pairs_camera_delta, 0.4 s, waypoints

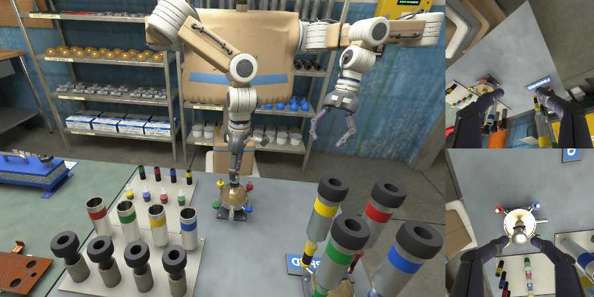R 40 72 734, -3 84 54, -28 51 -81, 37, tips 0 -27 146, 0 27 147. L 317 -25 722, -24 93 27, 79 34 -51, 54, tips 0 36 146, 0 -35 147. Base. Camera 1357, 3 -84 -54

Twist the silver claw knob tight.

R: position x=-1 y=+12 z=+8 rotation rx=-0.2 ry=+0.1 rz=-0.1 grip=-25 thumb thumb_x=+0 thumb_y=+8 thumb_z=+0 index index_x=+0 index_y=-7 index_z=+0 | L: position x=+0 y=+0 z=+0 grip=+1 thumb thumb_x=+0 thumb_y=+1 thumb_z=+0 index index_x=+0 index_y=+0 index_z=+0 | base forward=+0 left=+0 turn_left=+0.0
